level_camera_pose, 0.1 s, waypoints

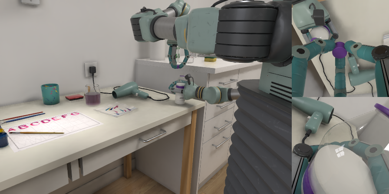R 135 239 1048, -78 1 62, 62 0 78, 0, tips 0 -6 141, 5 2 141, -4 3 140. L 142 112 955, 0 100 0, -43 0 -90, 18, tips 0 16 146, 16 -9 146, -14 -9 147. Camera 309, 0 27 96, 100 -1 0
R534560512422501562562500578000t500500500i500500500m500500500 L536528489500600500457500410018t500500500i500500500m500500500

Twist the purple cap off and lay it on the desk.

R534560512421500562562500579046t500529476i464480459m534478460 L524529476501600500456500410003t499488495i483507491m518510489
